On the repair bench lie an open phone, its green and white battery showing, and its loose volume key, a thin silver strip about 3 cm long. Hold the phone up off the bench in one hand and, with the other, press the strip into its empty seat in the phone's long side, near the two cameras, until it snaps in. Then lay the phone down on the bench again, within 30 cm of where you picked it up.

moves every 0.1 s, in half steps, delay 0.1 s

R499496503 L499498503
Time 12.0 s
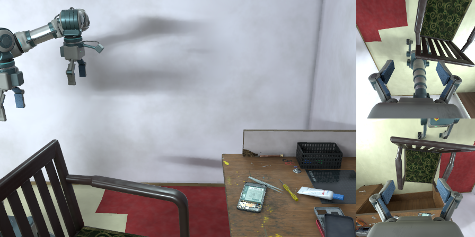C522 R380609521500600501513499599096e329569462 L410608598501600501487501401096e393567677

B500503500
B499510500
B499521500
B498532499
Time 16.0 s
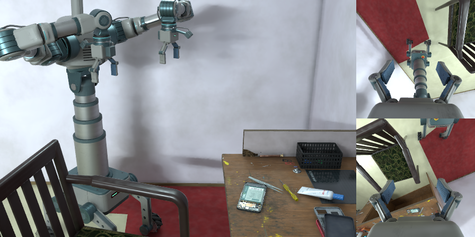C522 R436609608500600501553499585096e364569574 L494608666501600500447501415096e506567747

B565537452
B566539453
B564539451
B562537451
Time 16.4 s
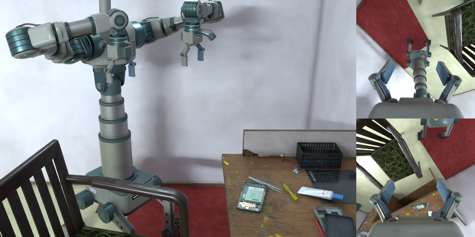C522 R454609600501600501566499575096e379569578 L521608647501600500434501425096e551567723

B562536452
B560535454
B558534456
B555533458
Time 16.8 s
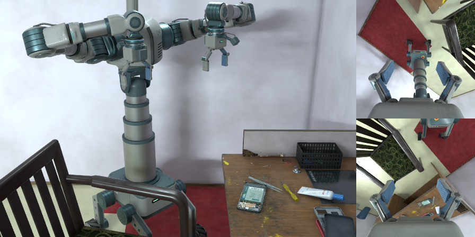C522 R468609591501600501576499565096e391569580 L541608629501600500424501435096e581567699

B552531460
B549530461
B545528464
B542526467
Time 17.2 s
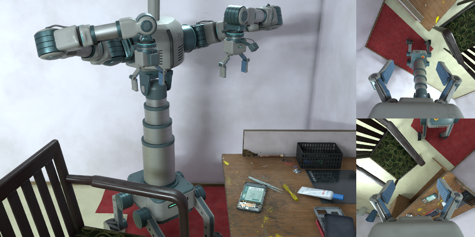C522 R477610581501600501582499557096e399569580 L554608611501600501418501443096e599567682

B538524471
B535521474
B531519477
B527517479
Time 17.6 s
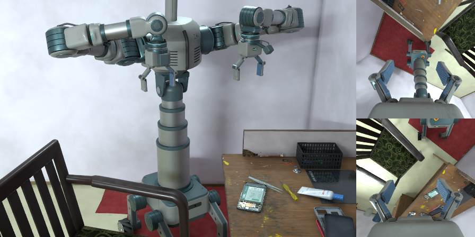C522 R486609575500600500587499550096e407568580 L565608599501600500414500450096e615567664

B521513484
R493498508 B516509488
B511506492
B506503495
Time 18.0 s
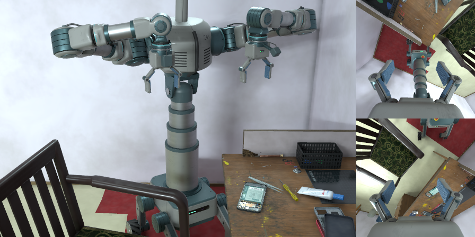C522 R489609572501600500589499546096e410569580 L569608591501600500411501454096e623566652

hold
hold
hold
hold
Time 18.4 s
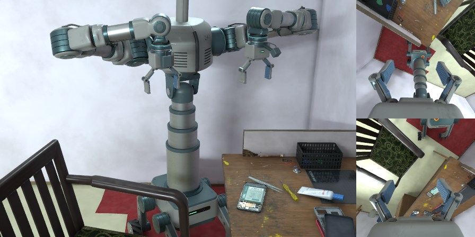C522 R488609571501600500589499545096e410569579 L568607590501600500411501454096e624566650

hold
R512506503501506497460 L506504504499494503460
R527514505502514495460 L511504504498486505460
R550526503505528491460 L518506501495476509460
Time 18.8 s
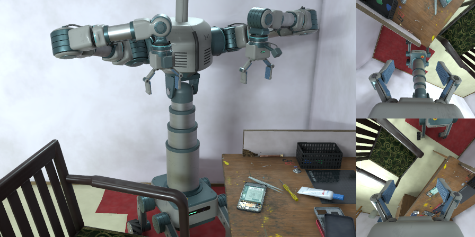C522 R491610571503600501591497541084e412569578 L570608590499600499413499450085e626567651

R572536502507540486460 L524508500495464513460
R591546502509548482461 L532512498496452520460
R602550501513554481500e552512469 L538512496496442524462
R606554501517558479500e557512471 L542514496497438528500
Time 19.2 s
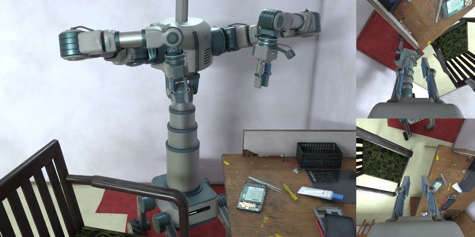C522 R506618570513599505598486513026e419570574 L575610589489599495431489428019e630570656

R606554501518558481500 L542514496500436529500
R607554503520558482500 L542514496504436531500
R605552502522558481500 L542512496506438532500e520520533
R605554502527558481500e560534477 L542514496509440533500e516524526
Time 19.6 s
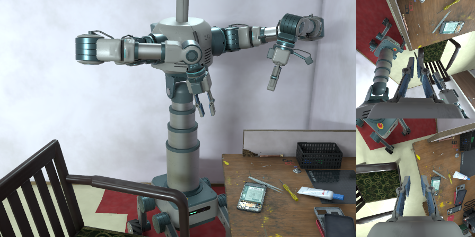C522 R529629570528595511592476469026e433572568 L584612587472595486476479405006e637576665

R606554500529556482500e563534479 L541514494512440534500e515526524
R606552500529554482500 L540512495514442535500
R605556502531554486500 L541516499517442536500
R605554502533552487500 L542512496519444537500
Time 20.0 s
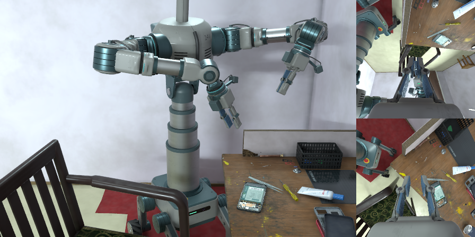C522 R552640570544588516568478430026e447578564 L593615586455587479524489403006e641581674

R602554501535550486500 L544512495522446538500
R589558501534542482500 L542512496523450540500
R571562500531534481500e538572500 L540514497526452541500
R545570501527522477500e512582503 L540514495528452542500
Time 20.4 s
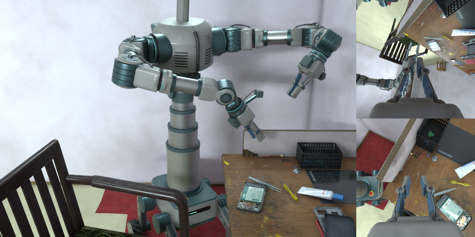C522 R572652569559578521540494409026e461589562 L602617584441576473559517421006e644586680

R523572502519512474500e490596507 L538512496527456540500
R504570500512506473500 L532510498525464535500
R496562500508504474500 L528508498522472529500
R495546503505502482500 L518506501516482519500
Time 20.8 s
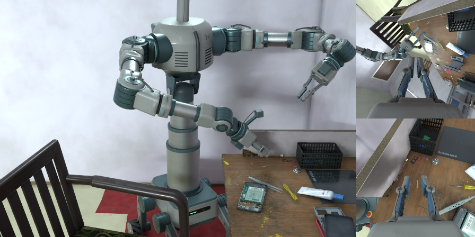C522 R577667569573563525532501405026e461607563 L610619582430563467569549448006e645591683

R497530503502500490500 L510504502510490511500
R500512504500500496500 L505502502503496505500
L502502504
L500502504500500500500
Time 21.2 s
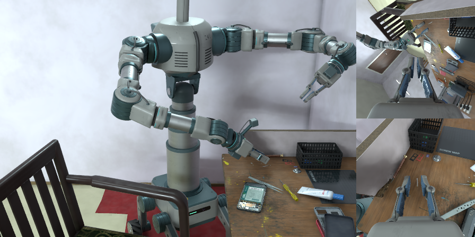C522 R576672568577558526532500405026e458617565 L612620582427560466568558456006e645592683

R502500504500500500500
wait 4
R500500504
R501500506 L501502506
hold
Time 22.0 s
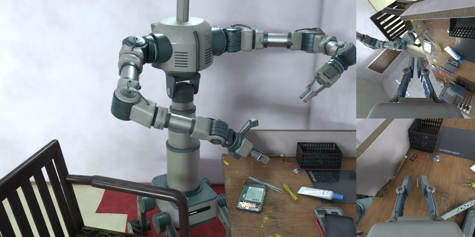C522 R576672569577558526532500405026e458617565 L612620582427560466569558456006e645592683

hold
R500500504
hold
R501502502500500500487
R503506501
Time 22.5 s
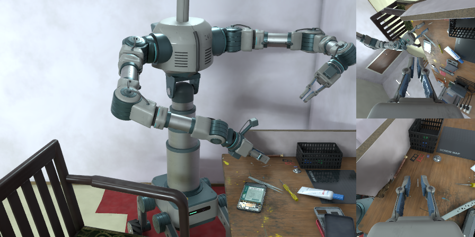C522 R576672569577558526532500405026e458617565 L612620582427560466569558456006e645592684

R503510501
R503512501
R504512500499502498500
R503510501
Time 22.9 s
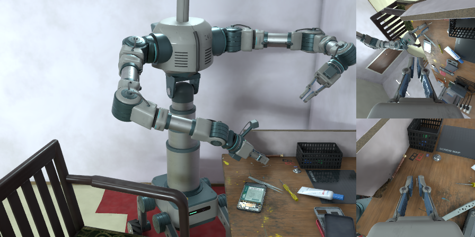C522 R576674568577557526532500405013e459619566 L612620582427560466569558456006e645592684

R501510502
R501508502498500501500
R502506504
R500504504
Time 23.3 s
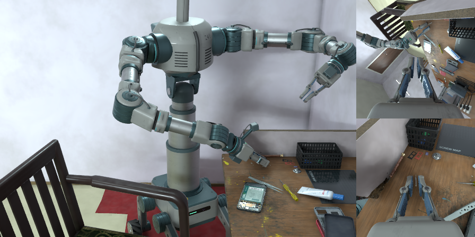C522 R577676568578557526531500405013e459620566 L612620582427560466569558456006e645592683

R500506504
R499506503
hold
R500504504
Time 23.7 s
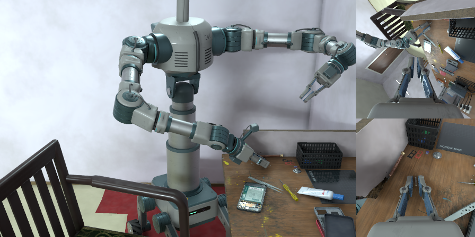C522 R577677568578557526531500405013e459621567 L612620582427560466569558456006e645592683

R500506504
R500500504
hold
hold
hold
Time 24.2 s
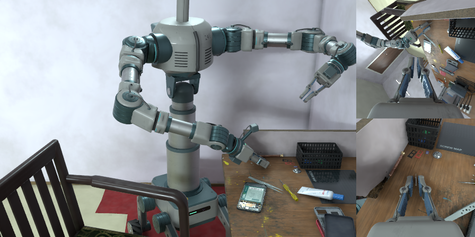C522 R577677568578557526531500405013e459621567 L612620582427560466568558456006e645592683

hold
hold
R501500502500500500493
hold
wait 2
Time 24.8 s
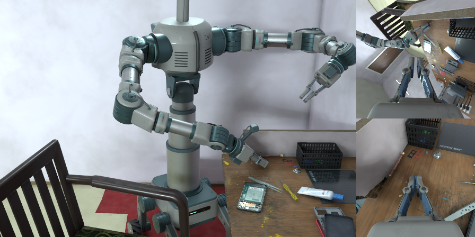C522 R577677568578557526531500405000e459621567 L612620582427560466569558456006e645592683

hold
hold
hold
hold
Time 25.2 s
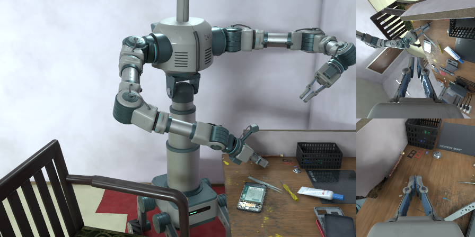C522 R577676568578557526531500405002e459621567 L612620582427560466569558456006e645592683

hold
hold
hold
hold
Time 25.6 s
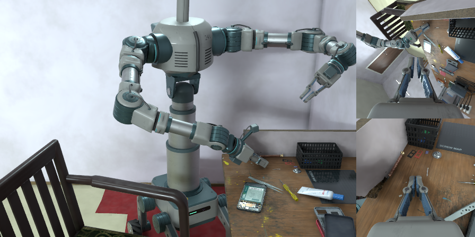C522 R577677568578557526531500405002e459621567 L612620582427560466568558456006e645592683

R503494503500502500524
R509490500500504500500
R519488493498510501500
R528486489498518501500
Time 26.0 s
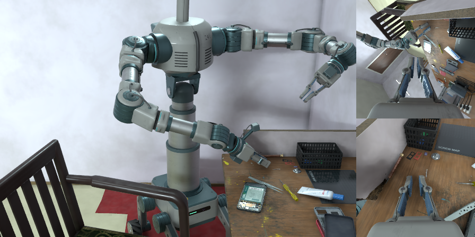C522 R578676567578557524529500404025e460620566 L612620582427560466569558456006e645592683

R533488487500522500500
R533492487500520500500
R524496491498516501500
R515496495498512501500
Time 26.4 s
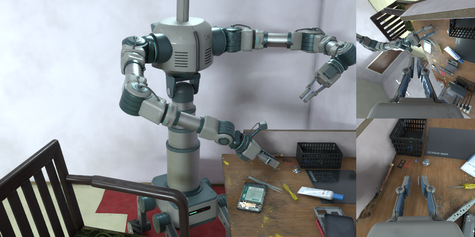C522 R585674563581557512514500401026e468611564 L612620582427560466569558456006e645592684

R507498501
R503500505500502500500
hold
hold
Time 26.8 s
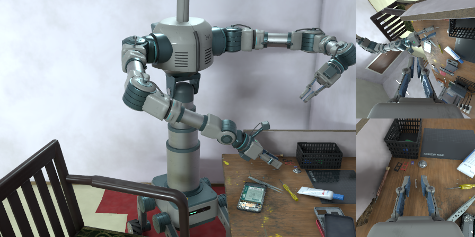C522 R586673562581557510512500401026e469609564 L612620582427560466569558456006e645592683

hold
hold
hold
R500502509
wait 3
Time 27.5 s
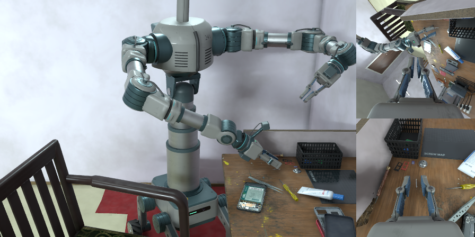C522 R586674563581557510512500401026e469609564 L612620582427560466569558456006e645592683

R501502506500500500487
R500506504500502500500
R500510504
R501508506
R502508508
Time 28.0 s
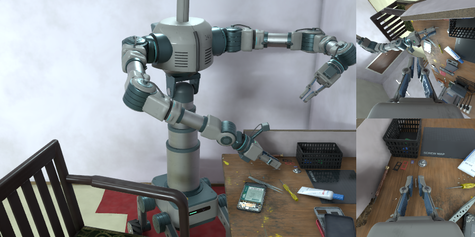C522 R586675562582557509511500401013e470609564 L612620582427560466569558456006e645592683

R501506506
R499506507
R499504507
R501502506
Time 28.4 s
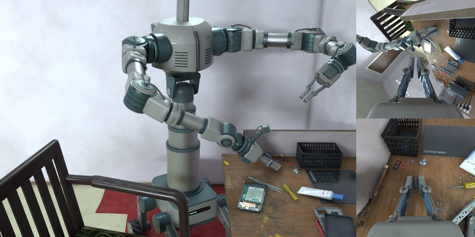C522 R586677562582557509511500401013e470611565 L612620582427560466569558456006e645592683

R501504506
hold
R499500507
hold
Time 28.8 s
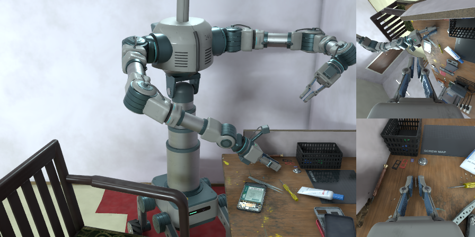C522 R586677562582557509511500401013e470612565 L612620582427560466569558456006e645592683

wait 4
R501504506
R501508506498500501493
hold
hold
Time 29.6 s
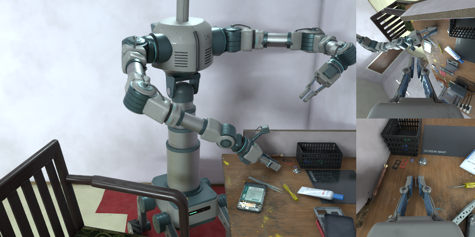C522 R586677563582557509511500401011e470612565 L612620582428560466569558456006e645592683

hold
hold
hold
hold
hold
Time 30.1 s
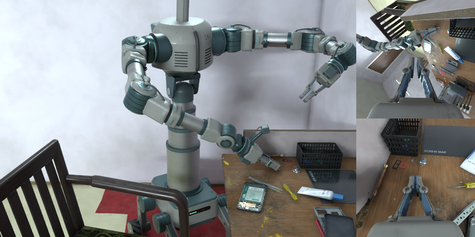C522 R586677562582557509511500401002e470612565 L612620582427560466569558456006e645592683

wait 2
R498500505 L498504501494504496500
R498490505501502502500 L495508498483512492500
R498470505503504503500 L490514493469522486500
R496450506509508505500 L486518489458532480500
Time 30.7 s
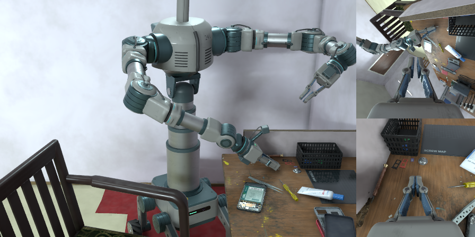C522 R586676562582557509510501401001e470608564 L611621582428560466568551447006e645594683

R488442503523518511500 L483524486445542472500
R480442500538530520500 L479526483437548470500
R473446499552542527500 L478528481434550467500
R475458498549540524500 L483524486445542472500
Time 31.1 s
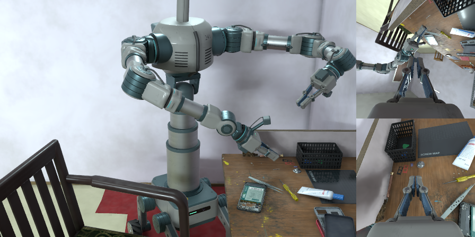C522 R583664561577563508492522403002e469592563 L607626577429560464551509415006e644599680

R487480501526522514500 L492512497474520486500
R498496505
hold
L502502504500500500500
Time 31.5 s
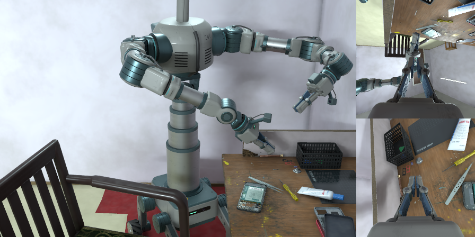C522 R581659561573568509476538410002e469588563 L605628576429560463539489408006e643601679

hold
hold
R503508505495496498524
R506516508489490494500
R511530510476480487500
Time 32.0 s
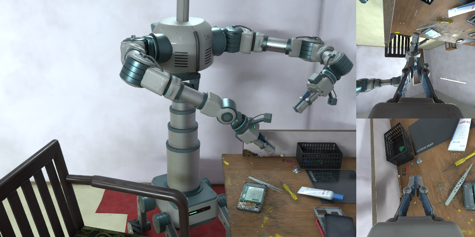C522 R581661561573568509479535409004e469590563 L605628576429560463539489408006e643601679

R516542510466470483500
R516548510460468481500
R517546512460470481500
R511534510469480486500
